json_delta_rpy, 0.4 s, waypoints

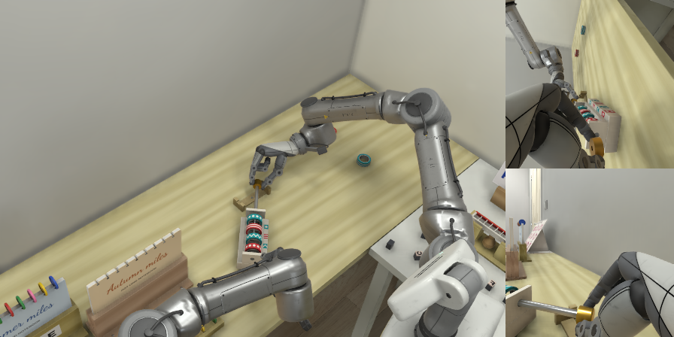R 644 -333 54, -1 70 -71, 80 43 42, 8, tips 16 33 134, 17 66 136, 7 49 68, -11 46 60. L 461 -68 81, 68 3 -73, -12 99 -8, 11, tips 15 -31 134, 17 -67 136, 7 -48 68, -11 -46 61. Base. Camera 68 688 1321, 35 -60 -72, -82 -56 7

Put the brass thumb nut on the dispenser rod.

{"right": {"position": {"x": -28.5, "y": 47.6, "z": -0.4}, "rotation": {"roll": 0.1, "pitch": 0.2, "yaw": 0.1}, "grip": 0.00, "thumb": {"thumb_x": 3.0, "thumb_y": 40.0, "thumb_z": -19.0}, "index": {"index_x": 9.0, "index_y": -44.0, "index_z": -26.0}, "middle": {"middle_x": -0.1, "middle_y": 0.0, "middle_z": -0.1}, "ring": {"ring_x": 0.0, "ring_y": -0.8, "ring_z": 0.6}}, "left": {"position": {"x": 5.5, "y": 0.5, "z": 39.1}, "rotation": {"roll": -7.0, "pitch": 21.4, "yaw": 21.7}, "grip": 0.00, "thumb": {"thumb_x": 1.0, "thumb_y": -15.1, "thumb_z": -4.0}, "index": {"index_x": 2.3, "index_y": 15.2, "index_z": -4.8}, "middle": {"middle_x": 0.0, "middle_y": 0.1, "middle_z": -0.1}, "ring": {"ring_x": 0.0, "ring_y": 0.2, "ring_z": 0.3}}}
